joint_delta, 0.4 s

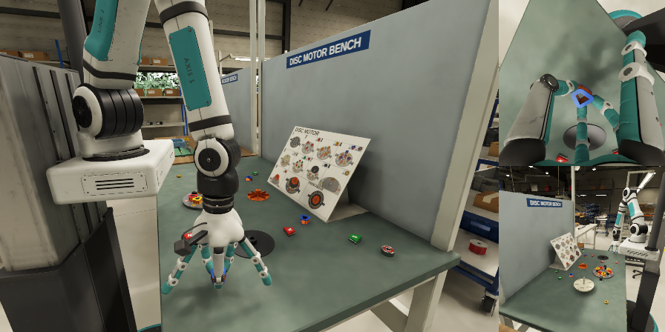R joints 39 24 143 -14 15 -114, 284 -204 42, -5 -3 -100, 4 100 -4, 31, tips 0 -23 145, 97 -32 142, 14 19 146, -14 19 145, -96 -31 141. Torso joints 762. Base. Camera 280 -595 389, 18 94 -28, 98 -19 -1

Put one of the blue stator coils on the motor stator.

R303480520512503531485t500511495i504499497m494491495r505493496l506502504 B500500500
